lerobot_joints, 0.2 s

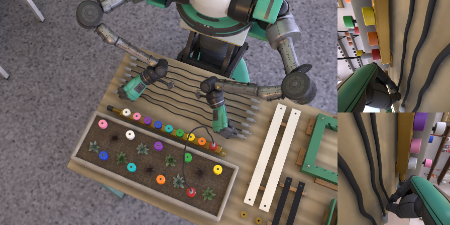R joints 106 39 -127 127 33 -109 74, 433 -250 16, 2 -80 -59, 100 2 0, 0, tips 17 40 126, 20 54 126, 7 43 71, -9 40 63, -21 39 57. L joints 102 40 -122 127 32 -112 71, 431 241 18, 0 81 -59, -100 2 2, 0, tips 16 -37 125, 16 -53 126, 7 -44 70, -10 -40 62, -21 -39 56. Torso joints 207. Base. Camera 903 270 1413, -31 -20 -93, -40 92 -7
{"right_j1.pos": 106.2, "right_j2.pos": 39.2, "right_j3.pos": -127.1, "right_j4.pos": 127.1, "right_j5.pos": 32.8, "right_j6.pos": -109.3, "right_j7.pos": 74.4, "right_grip.pos": 0, "right_thumb_x.pos": 17.2, "right_thumb_y.pos": 39.9, "right_thumb_z.pos": 125.7, "right_index_x.pos": 19.6, "right_index_y.pos": 53.8, "right_index_z.pos": 126.4, "right_middle_x.pos": 6.6, "right_middle_y.pos": 43.4, "right_middle_z.pos": 70.8, "right_ring_x.pos": -9.5, "right_ring_y.pos": 40.2, "right_ring_z.pos": 62.8, "right_little_x.pos": -21.1, "right_little_y.pos": 38.9, "right_little_z.pos": 57.2, "left_j1.pos": 102.2, "left_j2.pos": 39.5, "left_j3.pos": -122.2, "left_j4.pos": 126.7, "left_j5.pos": 31.9, "left_j6.pos": -111.8, "left_j7.pos": 71.4, "left_grip.pos": 0, "left_thumb_x.pos": 15.7, "left_thumb_y.pos": -36.7, "left_thumb_z.pos": 125.0, "left_index_x.pos": 16.3, "left_index_y.pos": -53.0, "left_index_z.pos": 126.0, "left_middle_x.pos": 6.6, "left_middle_y.pos": -43.6, "left_middle_z.pos": 70.3, "left_ring_x.pos": -10.0, "left_ring_y.pos": -40.5, "left_ring_z.pos": 62.3, "left_little_x.pos": -21.2, "left_little_y.pos": -39.4, "left_little_z.pos": 56.3, "t1.pos": 206.9, "forward.pos": 0.0, "left.pos": 0.0, "turn_left.pos": 0.0}

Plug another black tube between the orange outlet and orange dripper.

{"right_j1.pos": 109.9, "right_j2.pos": 43.2, "right_j3.pos": -123.7, "right_j4.pos": 130.6, "right_j5.pos": 36.6, "right_j6.pos": -106.8, "right_j7.pos": 74.5, "right_grip.pos": 0, "right_thumb_x.pos": 16.2, "right_thumb_y.pos": 54.9, "right_thumb_z.pos": 120.7, "right_index_x.pos": 19.6, "right_index_y.pos": 37.8, "right_index_z.pos": 120.4, "right_middle_x.pos": 6.6, "right_middle_y.pos": 43.5, "right_middle_z.pos": 68.5, "right_ring_x.pos": -9.5, "right_ring_y.pos": 40.3, "right_ring_z.pos": 60.6, "right_little_x.pos": -20.1, "right_little_y.pos": 38.9, "right_little_z.pos": 55.0, "left_j1.pos": 106.8, "left_j2.pos": 44.5, "left_j3.pos": -119.4, "left_j4.pos": 131.4, "left_j5.pos": 35.8, "left_j6.pos": -107.4, "left_j7.pos": 69.5, "left_grip.pos": 0, "left_thumb_x.pos": 15.5, "left_thumb_y.pos": -47.2, "left_thumb_z.pos": 121.7, "left_index_x.pos": 17.9, "left_index_y.pos": -43.4, "left_index_z.pos": 123.3, "left_middle_x.pos": 6.6, "left_middle_y.pos": -43.6, "left_middle_z.pos": 67.3, "left_ring_x.pos": -10.0, "left_ring_y.pos": -41.2, "left_ring_z.pos": 60.9, "left_little_x.pos": -21.2, "left_little_y.pos": -40.4, "left_little_z.pos": 54.3, "t1.pos": 207.0, "forward.pos": -0.1, "left.pos": 0.0, "turn_left.pos": 0.0}
